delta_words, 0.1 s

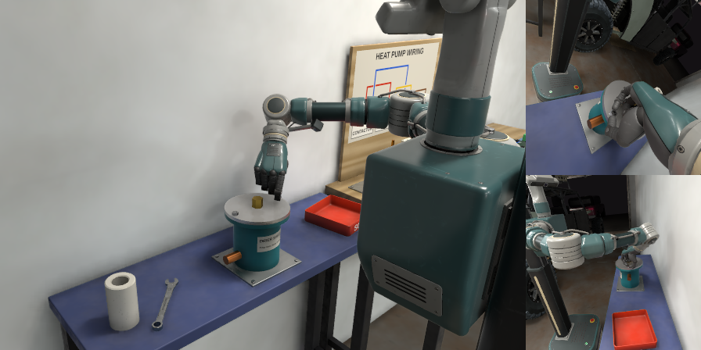R 46 477 1021, 0 100 -5, -12 -5 -99, 5, tips 17 32 106, 19 60 108, 7 45 63, -10 42 56, -22 42 50. Camera 1407, 1 38 93, 100 -2 0

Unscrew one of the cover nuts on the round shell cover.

R right 1 away 2 cw 29 open 4t500498500i500504500m500500502r500500501l501500500
